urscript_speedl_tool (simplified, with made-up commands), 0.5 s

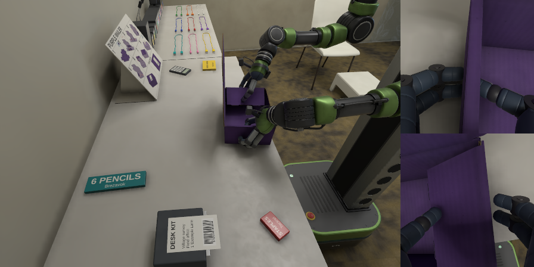R 158 507 769, -43 90 -9, 10 15 98, 65, tips 0 -42 141, 12 40 142, -12 41 142. L 125 549 555, -60 79 7, 9 -2 100, 5, tips 0 11 128, 12 -11 130, -12 -11 129. Base. Camera 571, -2 68 73, 100 3 0

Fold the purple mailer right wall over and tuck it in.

right: speedl(in_tool([-0.011, 0.015, 0.034, -0.17, 0.00, -0.08]), a=5)
right: rq_move(150)
right: set_thumb([0.000, 0.015, -0.017])
right: set_index([0.000, -0.020, -0.021])
right: set_middle([0.000, -0.002, -0.004])
left: speedl(in_tool([0.000, 0.000, 0.000, 0.00, 0.00, 0.00]), a=5)
left: rq_move(255)
left: set_thumb([0.000, 0.000, 0.000])
left: set_index([0.000, 0.000, 0.000])
left: set_middle([0.000, 0.000, 0.000])
set_base([0.000, 0.000, 0.000])
